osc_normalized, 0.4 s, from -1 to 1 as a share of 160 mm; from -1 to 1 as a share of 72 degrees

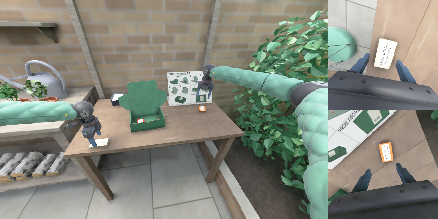R 917 -448 939, 0 1 -100, -40 -92 -1, 71. L 661 311 854, 0 2 -100, 100 2 0, 76. Base. Head -9 34. Camera 151 -14 1384, 81 -12 -57, -15 -99 0

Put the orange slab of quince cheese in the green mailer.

[0.033, -0.120, -0.467, 0.000, -0.005, -0.018, -0.28, 0.001, -0.002, 0.000, 0.000, 0.000, 0.000, -0.37, 0.000, 0.000, 0.000, 0.000, 0.000]
